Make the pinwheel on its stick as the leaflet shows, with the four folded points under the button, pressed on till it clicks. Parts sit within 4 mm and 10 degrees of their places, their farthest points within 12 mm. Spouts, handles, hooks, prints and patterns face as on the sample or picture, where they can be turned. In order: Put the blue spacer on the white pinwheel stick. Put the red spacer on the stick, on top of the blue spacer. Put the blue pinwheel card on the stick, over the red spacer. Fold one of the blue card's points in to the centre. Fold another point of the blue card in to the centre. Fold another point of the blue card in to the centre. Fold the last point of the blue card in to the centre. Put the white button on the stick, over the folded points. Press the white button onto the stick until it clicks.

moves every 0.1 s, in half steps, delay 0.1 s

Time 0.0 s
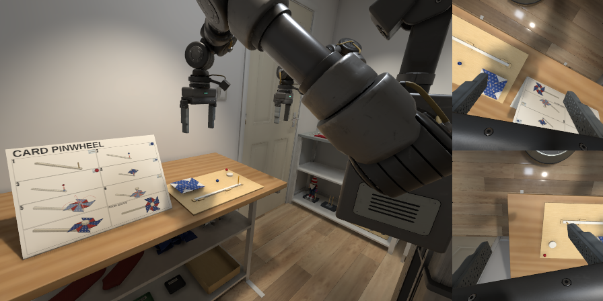C517 R565533491500600500442500418110e627456498 L479533416500600500442500418110e498458355

hold
R500494500 L500494500
R500480500e500482500 L500480500e500482500
R500464500e500464500 L502464499e500464500
R502452499e502454499 L502452499e502454499
R502448499e500454497 L500448497e504454502
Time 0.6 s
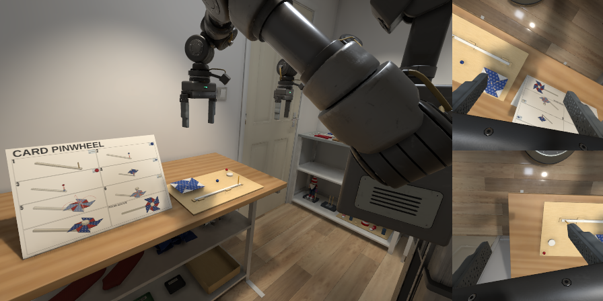C517 R565528491500600500442500418110e628452498 L479527416500600500442500418110e498454355

R502454499e500458500 L500454500e503456500
R500458500e500458500 L500458500e500456500
R500464500e498458501 L500462500e497460500
R500474500e498466504 L500474500e492468499
hold
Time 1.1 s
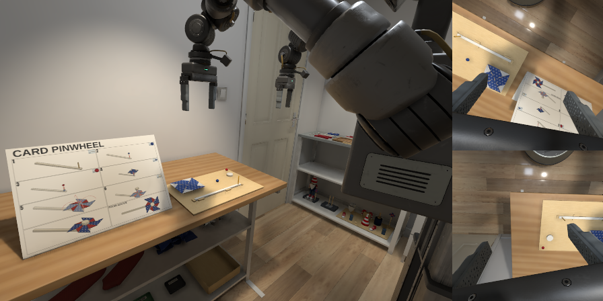C517 R566516491500600500442500418110e628440498 L479516416500600500442500418110e498442355

R500500500
hold
hold
hold
B503500499
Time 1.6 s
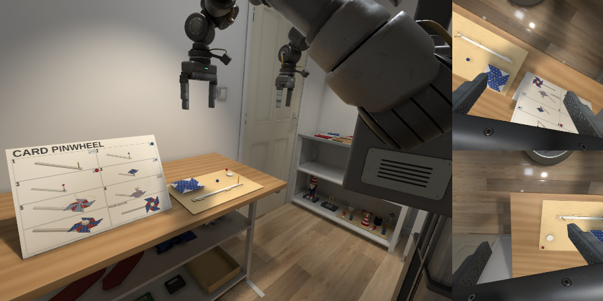C517 R566516491500600500442500418110e628439499 L479515416500600500442500418110e497440355

B512500496
B526500491
B539499486
B549499482
B556499481
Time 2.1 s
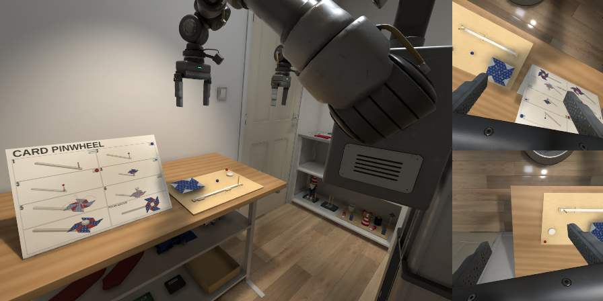C517 R560516500500600500440500420110e623439504 L471515427500600501440500420110e489440364

B560499481
B557499481
B552499482
B544499485
B534500489
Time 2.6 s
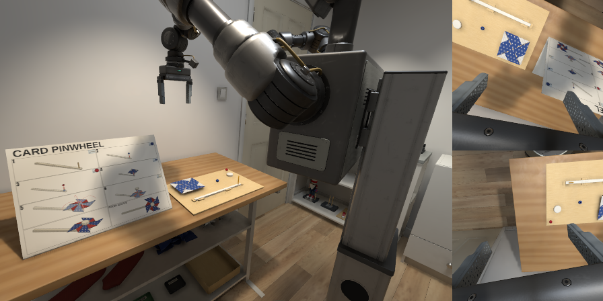C517 R544516523500600500434500425110e608439522 L450516457500600500434500425110e465440392

B519500494
hold
hold
hold
hold
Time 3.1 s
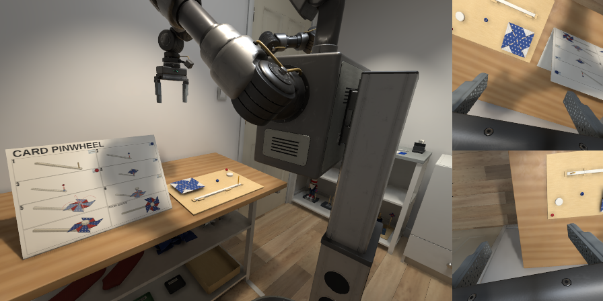C517 R542516527500600500433500426110e604439527 L447515463500600500433500426110e458440401

hold
hold
hold
hold
hold
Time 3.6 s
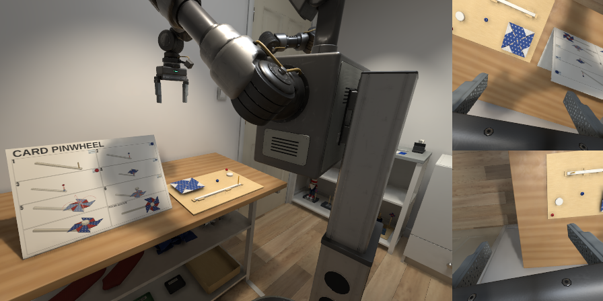C517 R542516528500600500433500426110e604439527 L446515464500600500433500426110e458440401

hold
R493512496500488500460 L493510493500512500460
R485528490500474500460 L483522480500526500460
R469550477500452500460 L471538459500546500460
R459568464500432500460 L462552442500566500460
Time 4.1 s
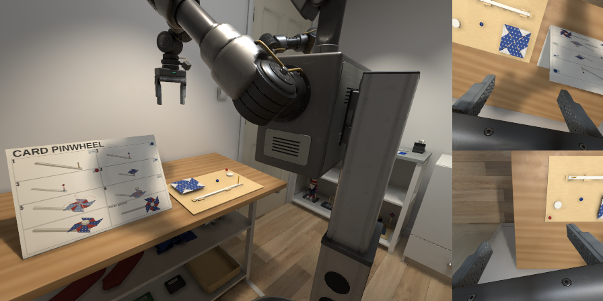C517 R540520526500600500443500418100e603440528 L445518461500600500424500435083e456441399

R452580457500418500460e435524511 L454564430500578500460e458514443
R451584458500414500460e426526508 L453566429500582500460e454524442
R451588461500414500468e422532506 L453566429500584500473e450536440
R452588460499414501500e419538503 L454566430500584500500e447548440
R451588458499412501500e417540500 L456566429499584499500e450550440
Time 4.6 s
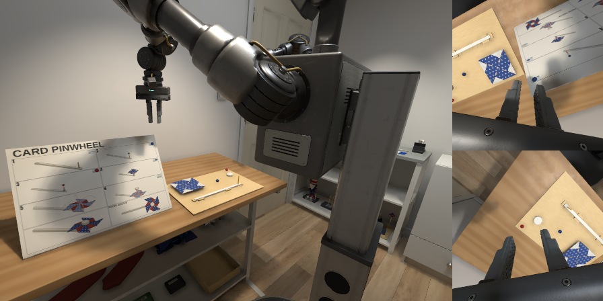C517 R529540517501600500508500400037e585447531 L434533444500600500400500495020e444447384

R451586458499410501500e414544495 L454568427500586500500e455552440
R451588458501410501500e414548489 L453568426500588500500e461552440
R451586458501414501500e417556489 L454566427500586500500e465554442
R451586458499414501500e421572493 L456566429500584500500e470554443
R452586460499412501500e424574488 L454566430500584500500e475554443
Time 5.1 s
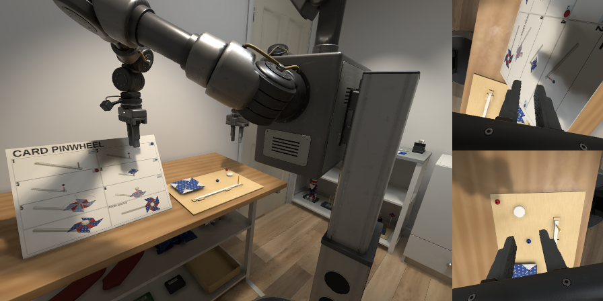C517 R514566504500600500583500444034e561459529 L420553423500600500432500573020e432461367

R454588461501412501500e425566475 L454566430500586500500e477560442
R452588460501412501500e424560465 L454566427500586503500e481562440
R450588457500412500500e432574468 L453568426501586501500e484562443
R451586458499412501500e440578467 L453568429500586500500e488562445
R457580464500420503500e448570464 L454566430500586500500e492556452
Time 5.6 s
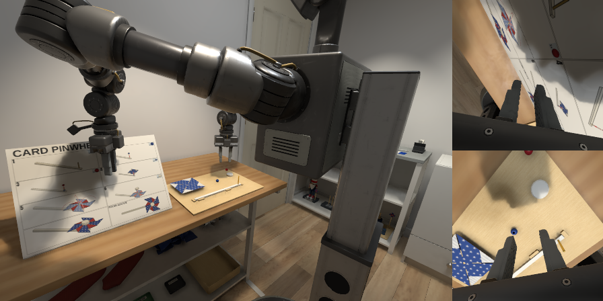C517 R502587495501600500599499514034e541478522 L409570406500600500495500600020e426477352

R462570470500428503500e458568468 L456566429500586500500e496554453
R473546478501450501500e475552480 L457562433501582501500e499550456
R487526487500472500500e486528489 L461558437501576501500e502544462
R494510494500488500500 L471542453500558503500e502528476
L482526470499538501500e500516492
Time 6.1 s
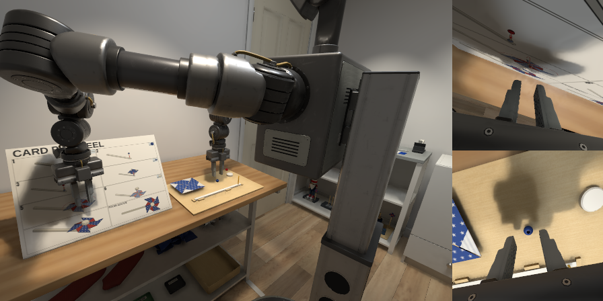C517 R494603487500600500577500564034e532493515 L396588386500600500568500573020e425491340

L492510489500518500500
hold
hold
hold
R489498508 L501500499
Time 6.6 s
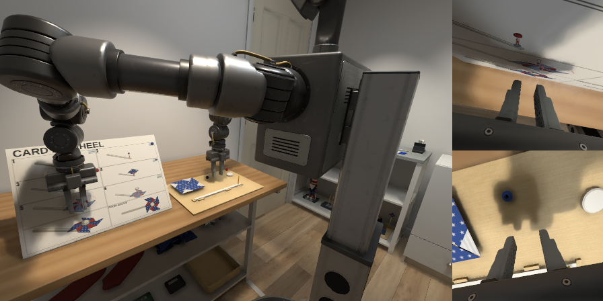C517 R494603487500600500577500564034e531493515 L395590384500600500577500564020e426493339

R476500518
R457500531 L503500500
R446500539
R450498535e492522491
R467498524e497522500
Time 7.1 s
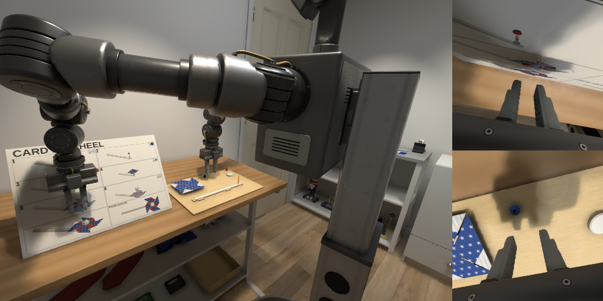C517 R484603494501600500577500564034e529495513 L395591384500600500576500564020e426493339

R484500513e499510501
hold
hold
R499498499
hold
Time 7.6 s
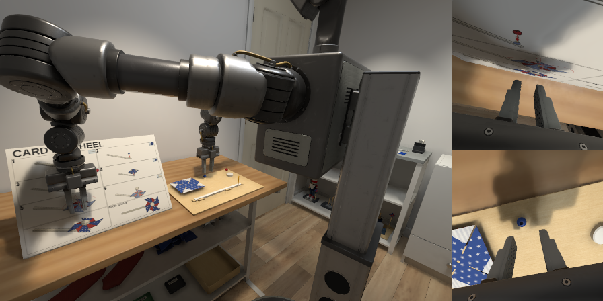C517 R481603497500600500577500564034e529497512 L395591383500600500576500564020e426493339

hold
R493500504
R486500508
R483500511
R484500510
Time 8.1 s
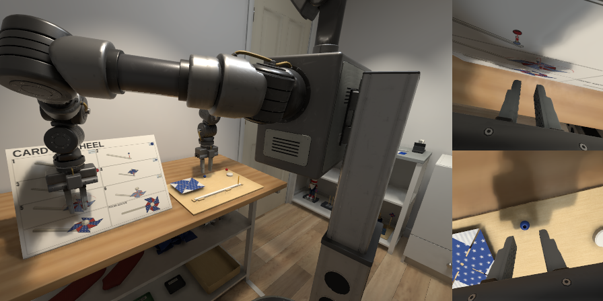C517 R479603497500600500577500564034e528498511 L395591384500600500576500564020e426493339

R490500507
hold
hold
hold
R500508500
R500516500
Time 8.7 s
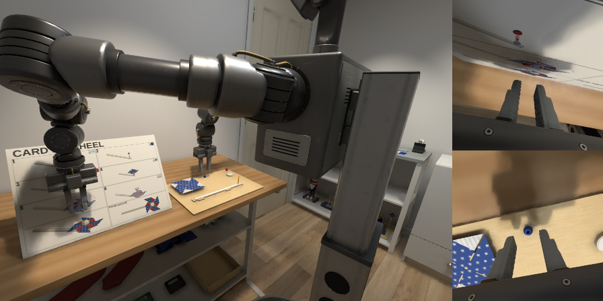C517 R477603499500600500577500564034e527498510 L395591383500600500576500564020e426493339

R503528500e501534504
R503536500
R503532500
R500522500501500501473
hold
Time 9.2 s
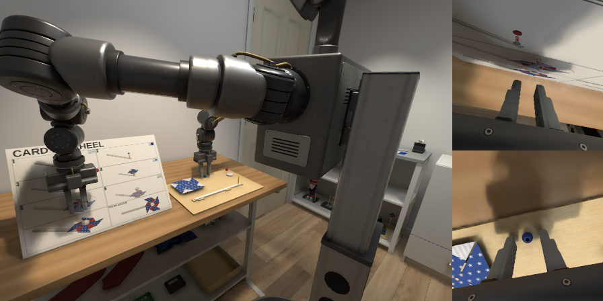C517 R477610499500600500577500564034e527505510 L395591384500600500576500564020e426493338

hold
R500500500
hold
hold
R500498500
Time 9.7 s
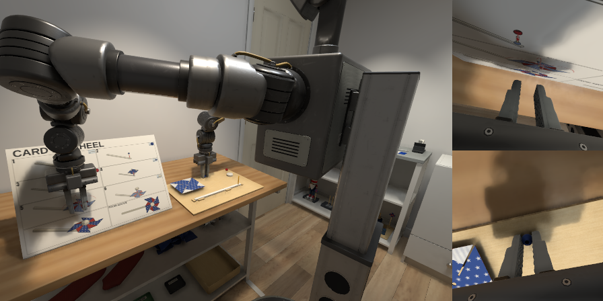C517 R477611499500600500577500564014e527506510 L395591383500600500576500564020e426493338

R503486500
R509470497
R526446489
R548428478
R577432467
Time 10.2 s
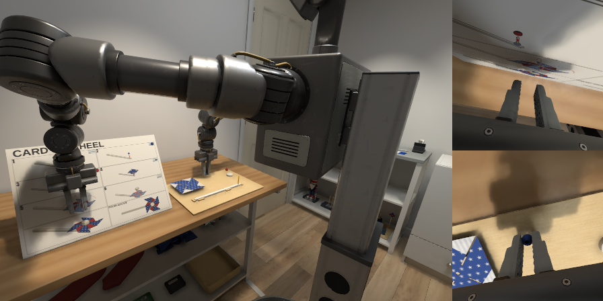C517 R478607498500600501577500564014e529501513 L395591384500600500576500564020e426493338

R597448456
R605474453e541472541
R605490453e532486533
R601500454e524496524
R594502456499500499500e517500517
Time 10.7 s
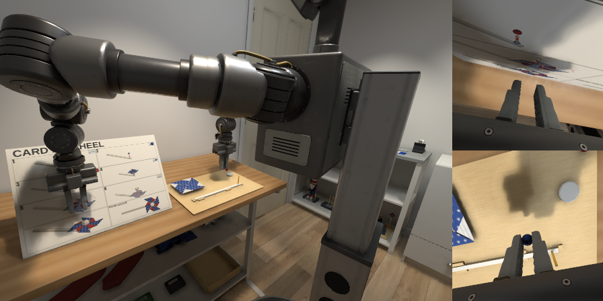C517 R503594487499600501577500564014e539491524 L395590383500600500576500564020e426493339

R574502467
R547500479
R523502489
hold
R500500500
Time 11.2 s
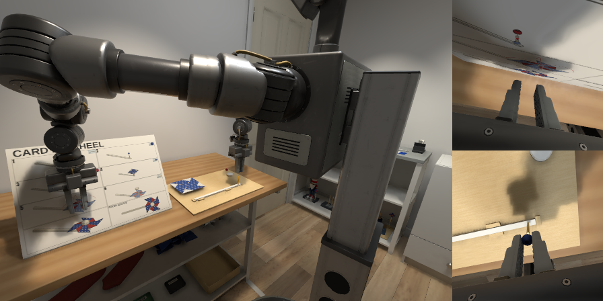C517 R520594479499600500577500564014e541492526 L395590383500600500576500564020e426493339

hold
R501500501
R501504501
R500510500
R501518499
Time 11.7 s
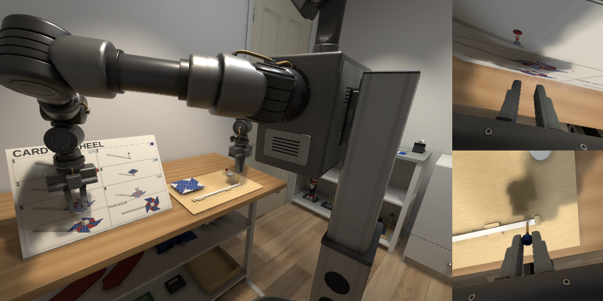C517 R520595480500600500577500564014e542492526 L395591383500600500576500564020e426493339

R501526499
R500530500
R500532500
R500532500
R500530500
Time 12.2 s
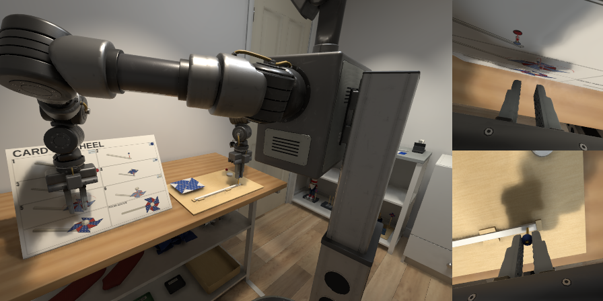C517 R520602479500600500577500564014e541498526 L395591383500600500576500564020e426493339

R500530500
R500528500
R501520499
R500512500
R501506501
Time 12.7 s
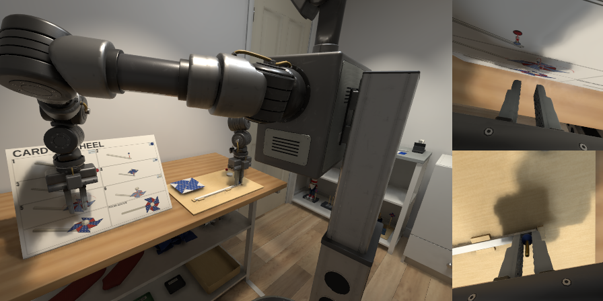C517 R520609479500600500577500564014e540505525 L395591384500600500576500564020e426493339

hold
hold
R500500500
R500500500500500500520
hold
hold
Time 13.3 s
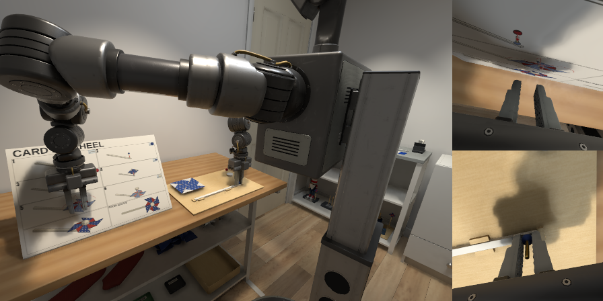C517 R520609479500600500577500564021e541505525 L395591383500600500576500564020e426493339

hold
R500498500
R500484500
R500466500e497464500
R501442501
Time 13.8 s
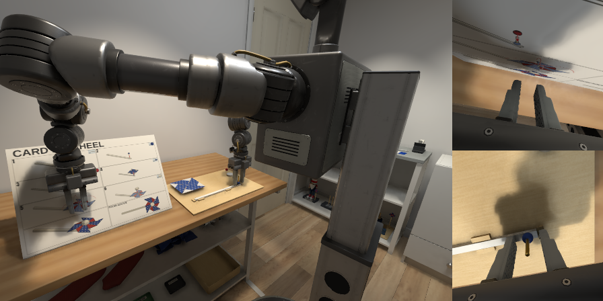C517 R520607479500600500577500564034e541505525 L395591384500600500576500564020e426493339

R499428507
R491446531
R484476558
R475502586
R471516604
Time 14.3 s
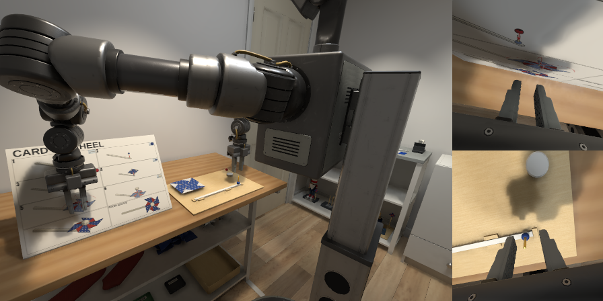C517 R517595488500600500577500564034e545492529 L395591383500600500576500564020e426493339

R469524614e539508529
R468524613e528506520
R468520607
R472520600
R479516579
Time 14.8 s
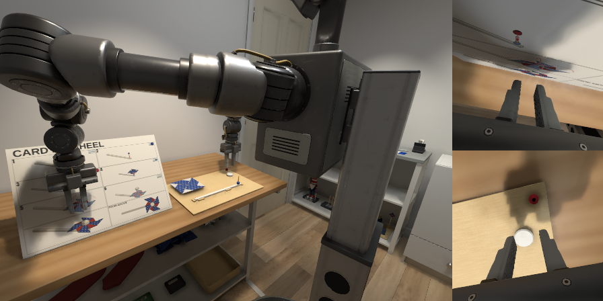C517 R509601517500600500577500564034e554494536 L395591383500600500576500564020e426493339

R484510552
R491504523
hold
hold
hold
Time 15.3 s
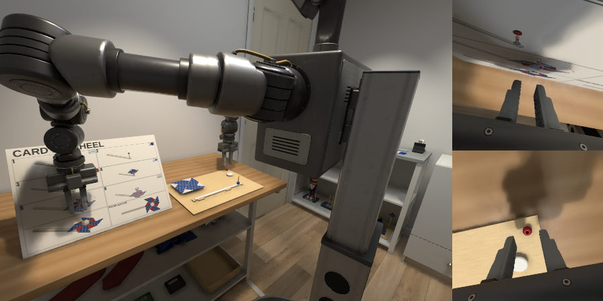C517 R506603526500600500577500564034e555497536 L395591383500600500576500564020e426493339

R500508500
R501516499
R501528499
R500536500
R501534499
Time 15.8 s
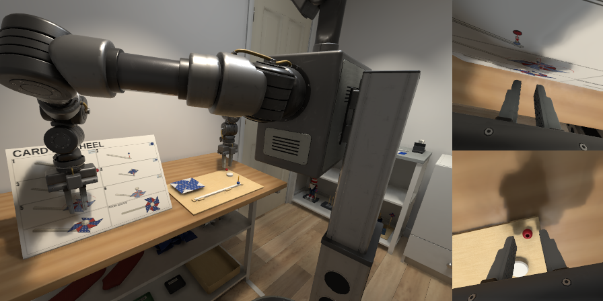C517 R506607526500600500577500564034e554499536 L395591383500600500576500564020e426493339

R500522500500500500473
R500510500
hold
hold
hold
